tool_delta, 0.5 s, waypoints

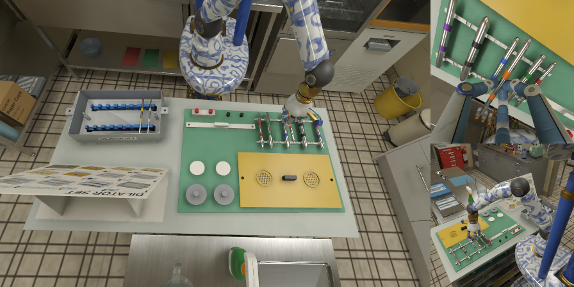R 346 634 401, 9 100 0, -100 9 -1, 5, tips 0 -16 146, 7 5 145, -5 5 145. Base. Camera 732, 7 91 42, 100 -8 0

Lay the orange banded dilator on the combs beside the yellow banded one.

R486697474497499498495t500512495i489492493m512491491 B500500500
